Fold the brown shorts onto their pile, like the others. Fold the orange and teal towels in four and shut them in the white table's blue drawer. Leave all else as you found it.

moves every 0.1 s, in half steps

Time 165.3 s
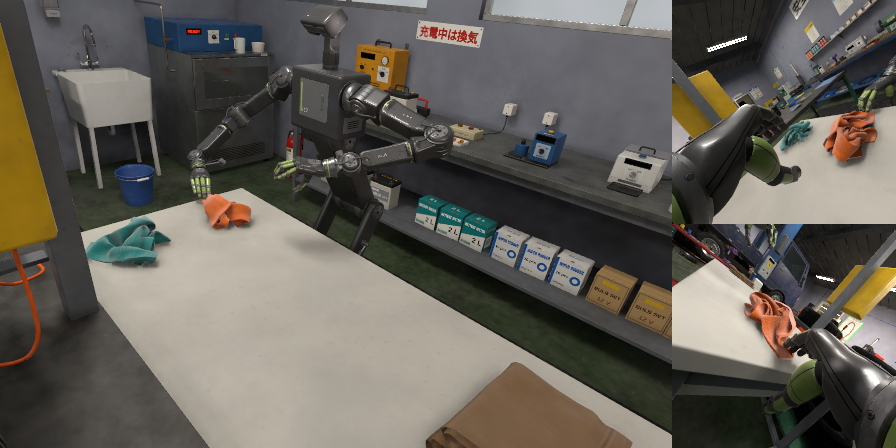C528 R386685633520581445528441424093t515493624i521601625m504601625r487601622l472599605e403626732 L473635569435576502576564508063t515492624i521414625m504414625r487414622l473414610e594593577

hold
hold
hold
R500500500
R499504497
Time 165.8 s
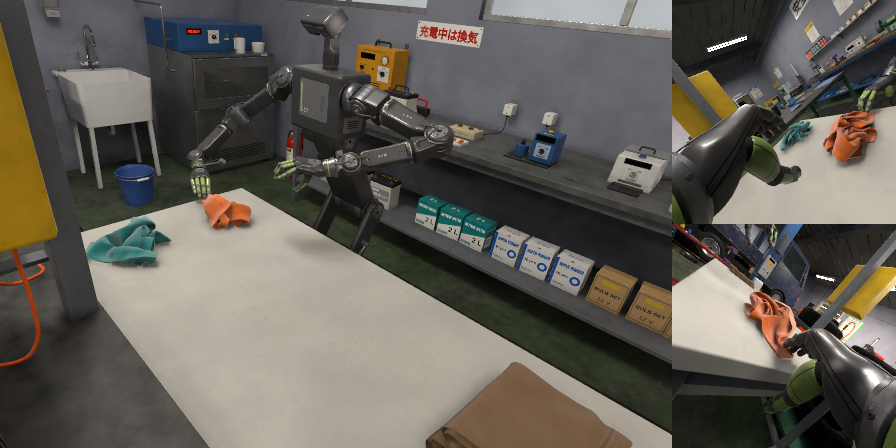C528 R385685633520581445528442424093t515493624i521601625m504601625r487601622l472599605e402626732 L473635569435576502576564508063t515492624i521414625m504414625r487414622l473414610e594593577

R500506496
R500508496e511516490
R501508498
R502508501
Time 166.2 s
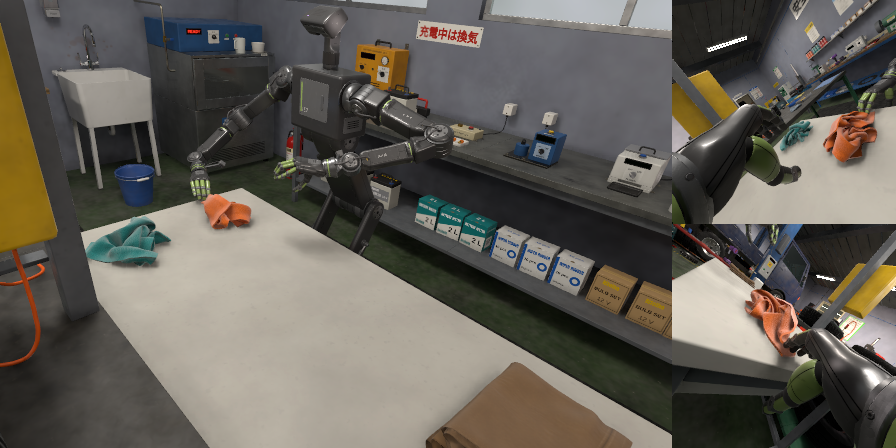C528 R385687632520581445528442424093t515493624i521601625m504601625r487601622l472599605e404628730 L473635569435576502576564508063t515492624i521414625m504414625r487414622l473414610e594593577

R502508501e509512494
R502508501e510514495
R502508501e508512495
R501508503
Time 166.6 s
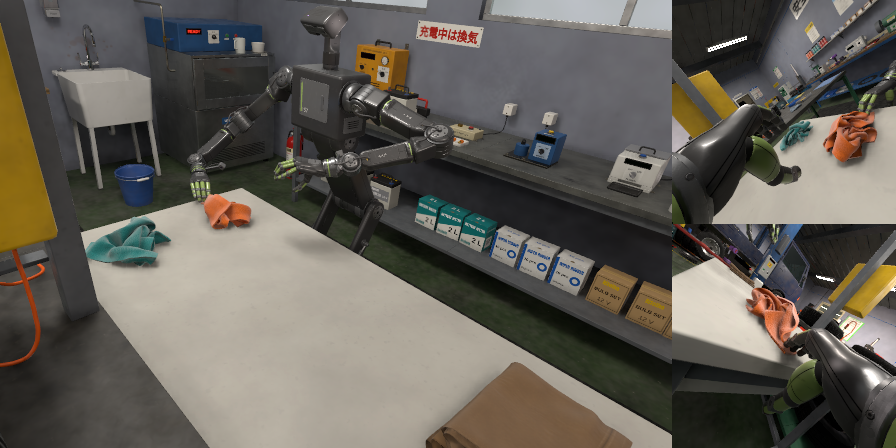C528 R385688632520581445528441424095t515493624i521603625m504602625r487601622l472599605e406631729 L473635569435576502576565508063t515492624i521414625m504414625r487414622l473414610e594593577

R501496503
Ri500497501
Rm500498501
R500498500500500500500
hold
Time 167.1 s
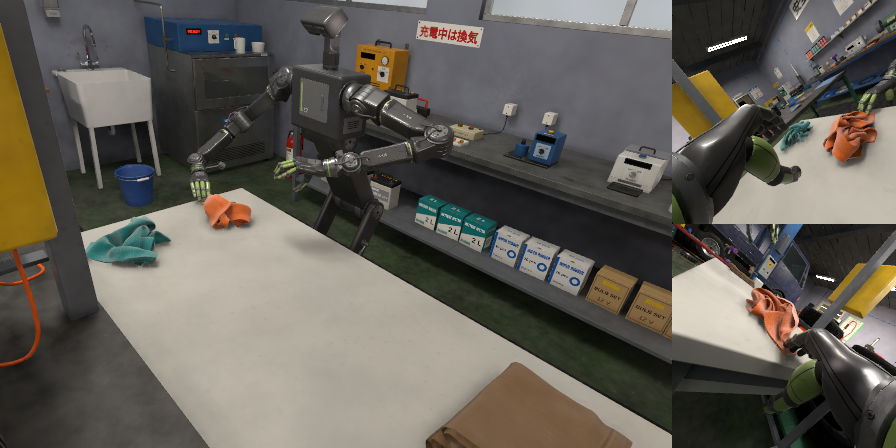C528 R385688632520581445528441424093t515493624i521601626m504601626r487601622l472599605e406631729 L473635569435576502576564508063t515492624i521414625m504414625r487414622l473414610e594593577

Ri500499500
R501500503t500503501r500495500l500498501
R499500506t501515502i500493501m500496500
R496500507t500504500i500495500r500497500
R495498508t500499499i500497500m500501500r500498500l500499500
